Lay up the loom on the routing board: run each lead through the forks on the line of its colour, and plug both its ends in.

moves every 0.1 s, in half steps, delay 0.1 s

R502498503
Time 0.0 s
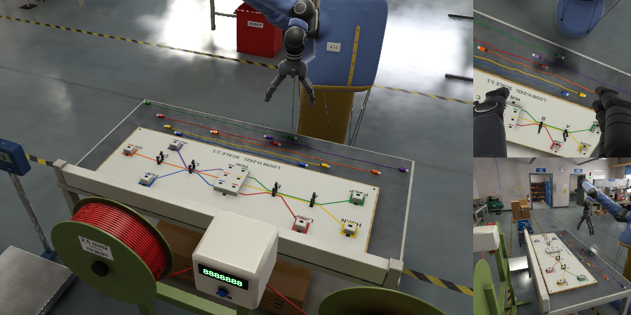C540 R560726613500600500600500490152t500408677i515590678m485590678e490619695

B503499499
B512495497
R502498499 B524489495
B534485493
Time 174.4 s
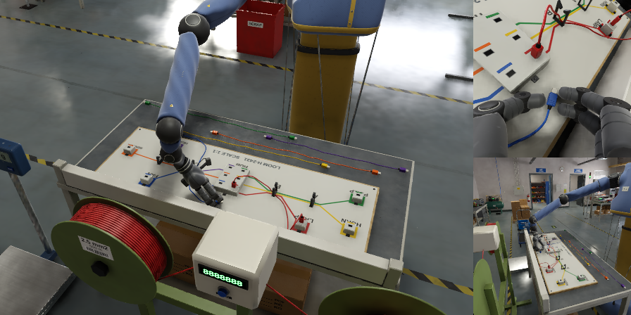C540 R485783529558581493524475406020t500478659i515520660m485520660e469658630

R501498504486502501500
R501500504487500499500
R504504505
R504506502500500500500
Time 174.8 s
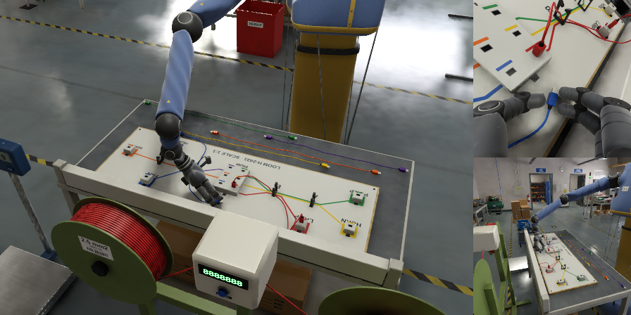C540 R485784529558580485524466409020t500478659i515520660m485520660e462660638

R504504502503500500500
R504502505506500501500
R506500508510500500500
R506500508513500501500
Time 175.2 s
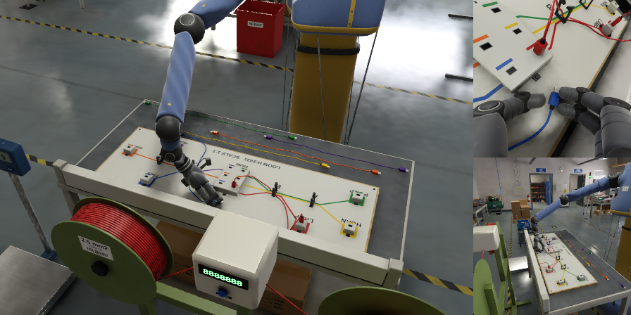C540 R485785530558581488524469408020t500478659i515520660m485520660e464660636

R506500508514500499500
R506498505510500500500
R505496504506500501500
R505496506
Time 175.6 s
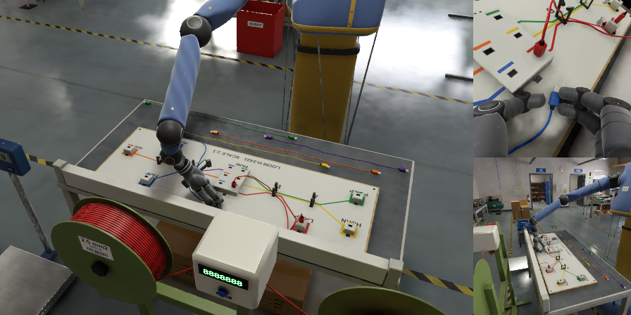C540 R485786530558581494523477406020t500478659i515520660m485521660e470660629

hold
hold
hold
hold
R505498506
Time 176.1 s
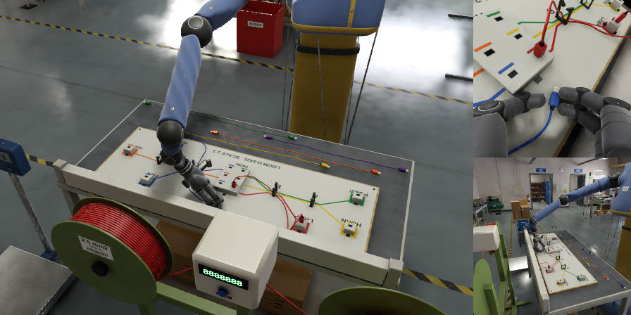C540 R486786530558581495524478405020t500478659i515520660m485521660e471660628

hold
R503496508
R505496506
hold
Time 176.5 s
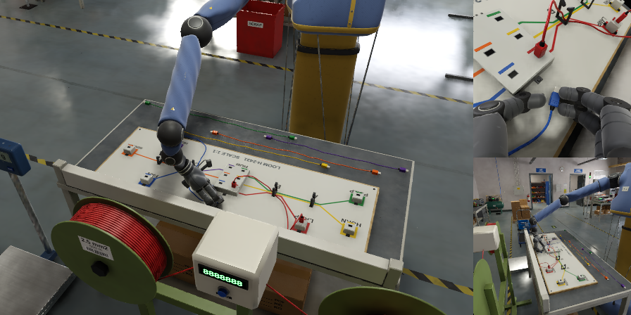C540 R486786531558581495524478406019t500478659i515520660m485521660e471660628

Rt500499500
R505498504
R505500504500502503500
R505502504
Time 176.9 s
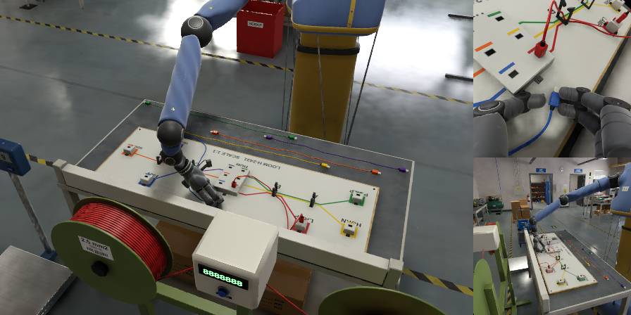C540 R486786531558582495524478406019t500478658i515520660m485521660e471660628

R504504505
R504494505500500500500
Rt500499501
hold
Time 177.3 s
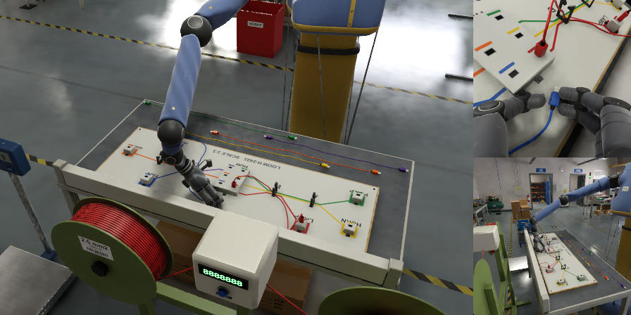C540 R486786531557582495524478406020t500478658i515520660m485521660e471660629

R505496504
hold
hold
hold
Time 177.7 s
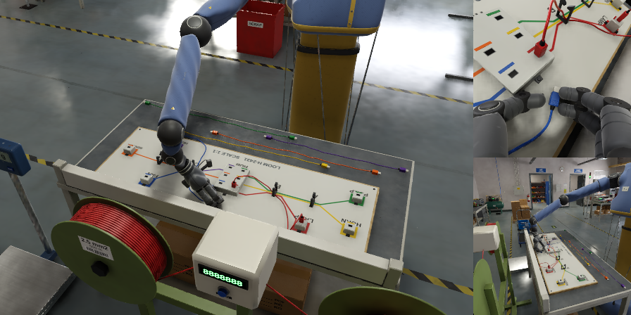C540 R486786531557582495524478406020t500478659i515520660m485521660e470660629

R504498502502500499500
R504498499t500504500i500496500m500496500
R504496499503502500500t500505500i500495500m500495500
Rt500505500i500495500m500495500
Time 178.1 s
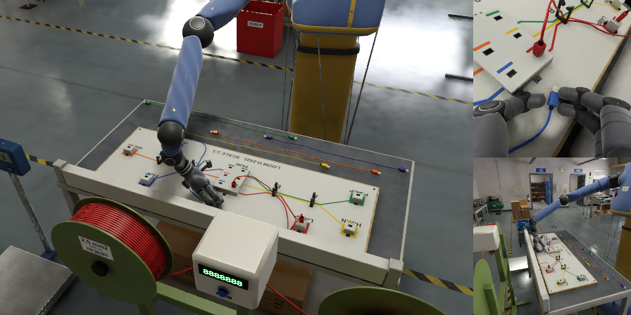C540 R486786530557582496524478405017t500479659i515519660m485519660e473660627

R502498506500500500500t500504500i500495500m500495500
R502498506t500503500i500495500m500495500
Rt500499500i500495500m500499500
Ri500495500
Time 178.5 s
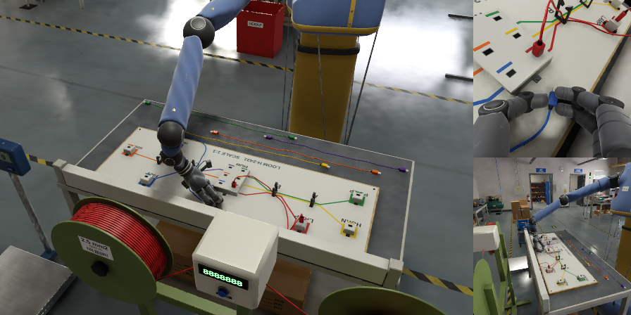C540 R486786530558582496524479405009t500483659i515513660m485516661e473660626

Rt500498499i500495500m500500499
Rt500503498i500499499m500498499
Rt500506497i500498498m500495498
Rt500509496i500497497m500493497
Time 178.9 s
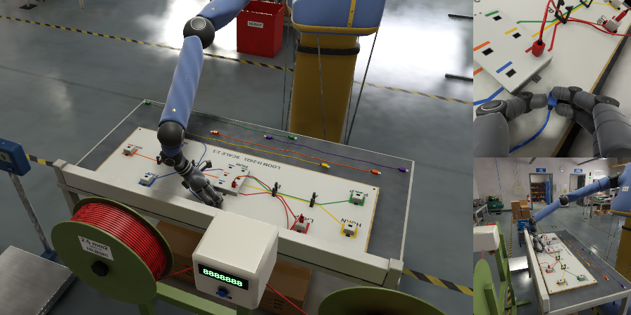C540 R486786530557582496524479405007t500483658i515508660m485516660e473660626

Rm500492497
Ri500497498
Rt500507496m500491497
hold
Ri500499500
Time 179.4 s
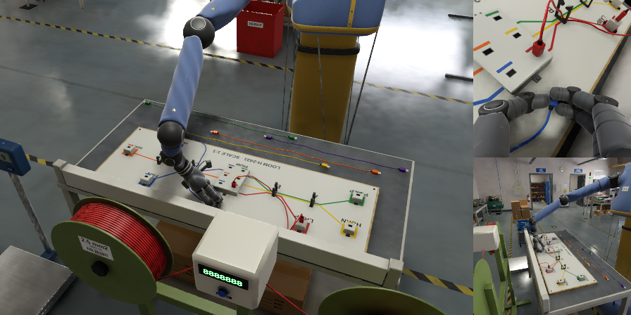C540 R486786530557582496524479405003t500485658i515505657m485516660e473660626

hold
hold
hold
hold
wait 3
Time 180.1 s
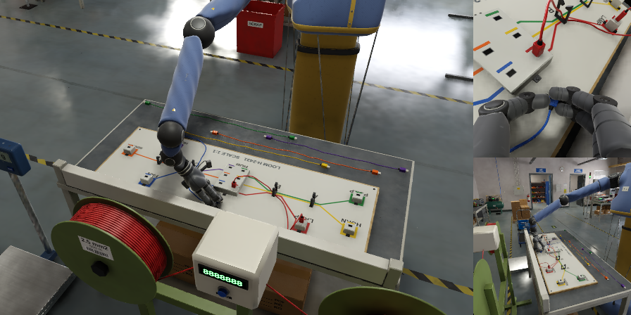C540 R486786530557582496524479405002t500485658i515504657m485516660e473660626

hold
hold
Rt500507497i500499500m500490496
hold
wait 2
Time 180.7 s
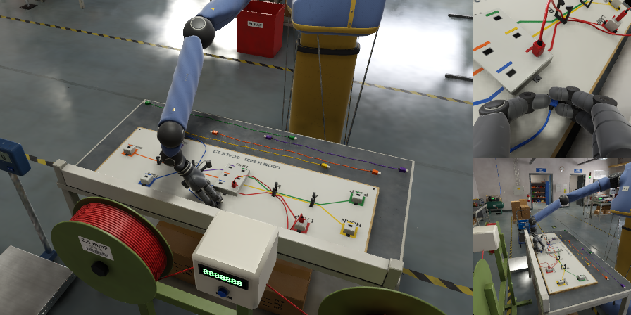C540 R486786530557582496524479405002t500486658i515504657m485516660e473660626

hold
Rt500504498m500494498
Rt500501500m500499500
R502500506502500499500t500499500i500501500m500501500
R499500506t500501500i500504503m500499500
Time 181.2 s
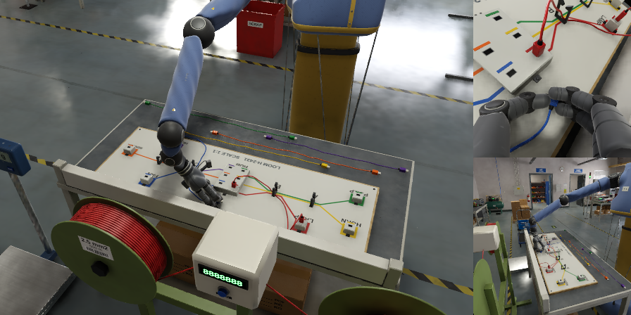C540 R486786530557582496524479405002t500486659i515503657m485516660e473660626

Rt500504498i500501502m500496499
Rt500508496i500498500m500494498
Rt500509495i500495498m500492497
Ri500496498
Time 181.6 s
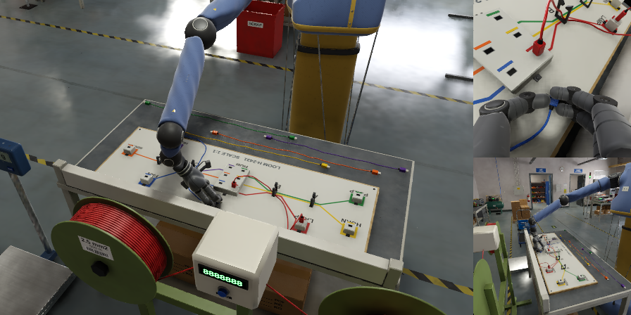C540 R485786530558582496524479405003t500486659i515505659m485517660e475660625

hold
hold
R504492505t500512492i500496497m500487495
R502484506t500518487i500491494m500483491
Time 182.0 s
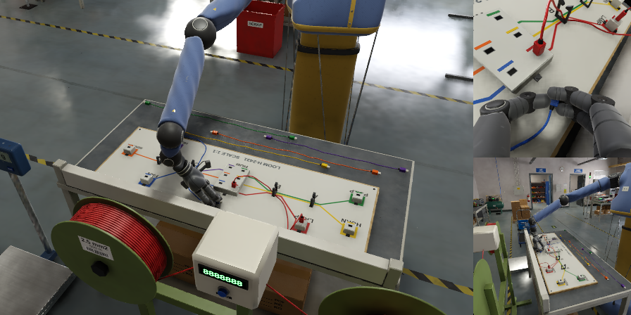C540 R485786530558582496524479405001t500486659i515502657m485518660e475660625

R503472508500498503500t500518487m500482491
R505458511498496504500t500516490i500494497m500483492
R507444517493494510500t500512492i500497499m500485494
R508436524487488517500t500510494i500499500m500488495
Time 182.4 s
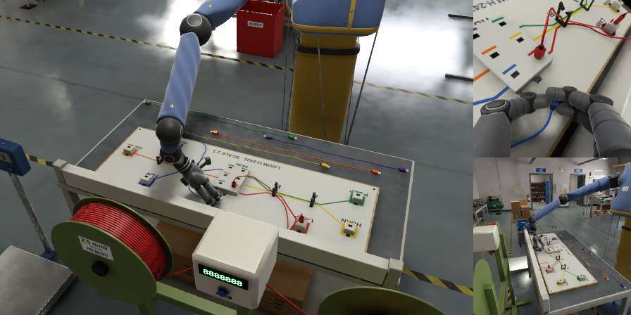C540 R485781530556583497525479406000t500487659i515499656m485518661e469657629

R507434530482482523500e433478571
R510438530478478531500t500509494i500500499e440482573
R508448531476476535500t500510493i500498498m500487494
R510456527471474536500t500509494i500499499m500488495
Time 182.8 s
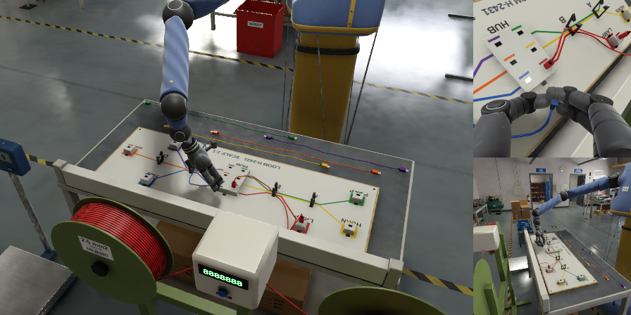C540 R486769536541591491541473413000t500487659i515500657m485518661e452650647

R510474527473472537500t500510493i500498499m500487494
R509484526471472538500t500512492i500496498m500485493e470496551
R509490523471472538500e475500548
R508494524471474538500
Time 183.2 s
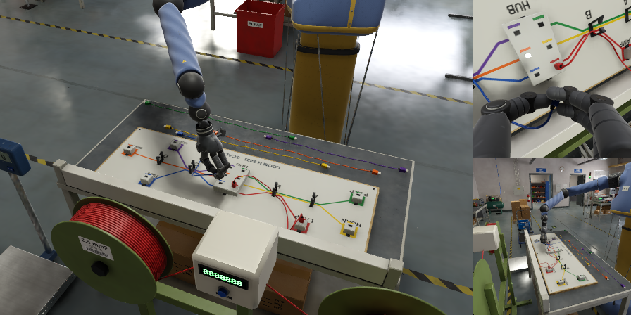C540 R487763541517596477565472430000t500487659i515500657m485518661e442645660

R509494523471474538500t500514491i500495497m500484492
R510496525471472538500t500516489i500494496m500482491
R509498526471472538500t500517488i500493495m500481490
R508500524471474538500t500518487i500492494m500480489
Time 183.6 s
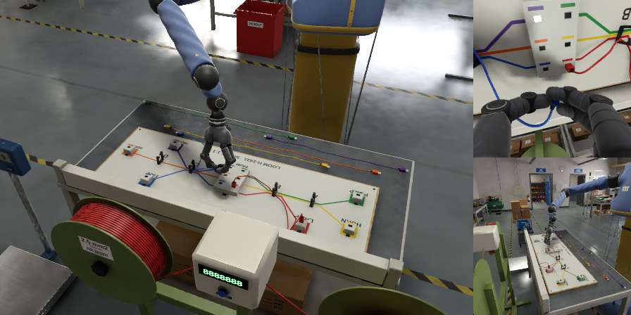C540 R487762545496591459585481451000t500488659i515499657m485518661e438644669

R507506520473478534500t500519487m500479489
R506516518477482526500
R502522513486488518500
R501526509491492511500e500512507
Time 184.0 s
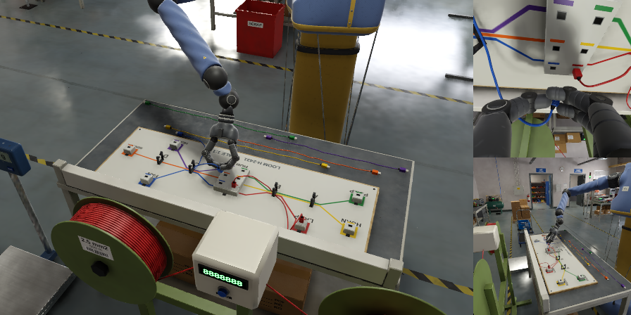C540 R488763549484581443594495467000t500488659i515499657m485519661e435646677

R502524503t500516489i500493496m500480490
R504516502t500515490i500494496m500481490
R504508502t500513492i500496498m500483492
Rt500509494i500498499m500485493
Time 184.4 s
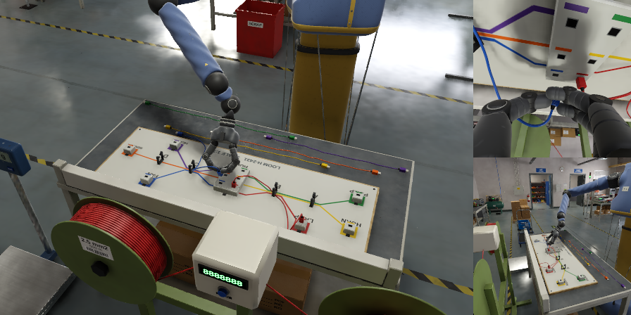C540 R488769550482576438596500471000t500488659i515499657m485519661e436648678

Rt500509495i500499499m500486494
hold
R501496502498500501500
hold
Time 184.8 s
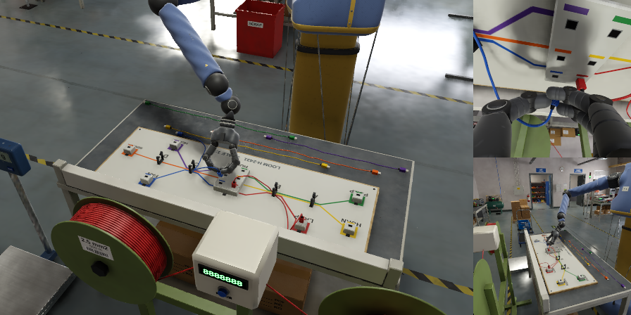C540 R488769550482576438596500471000t500488659i515500657m485518662e436649678

hold
hold
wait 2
R502496499
hold
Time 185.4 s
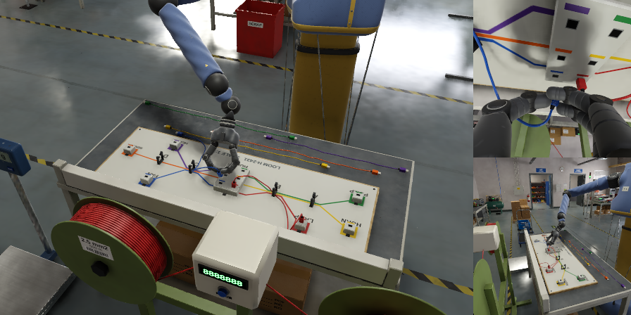C540 R488769550481576437596500471000t500488660i515500657m485518662e436649678

hold
hold
R502502503
R502508503
R504516502
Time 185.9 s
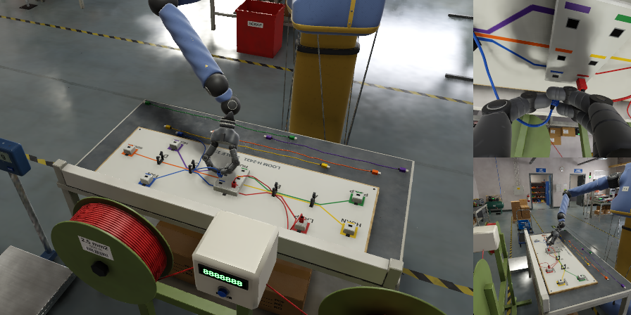C540 R488770550481576437596500471000t500488660i515500657m485518662e436649678

R504520502501498502500
R502518503
R501510502
hold
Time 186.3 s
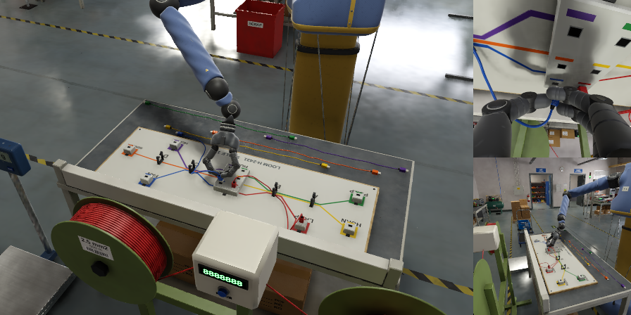C540 R488775550482576438596501472000t500488660i515500657m485518662e437651677

R504498502
hold
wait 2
R501498502502498503500
R498502501504496509500
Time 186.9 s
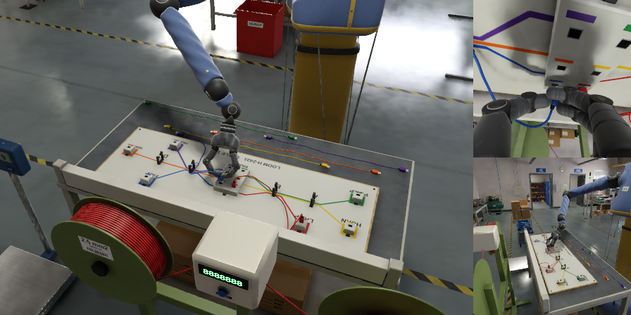C540 R488775550481576438596501472000t500488660i515500657m485518662e437651677

R497504500505498511500
R500502500
R500500500
R501500502
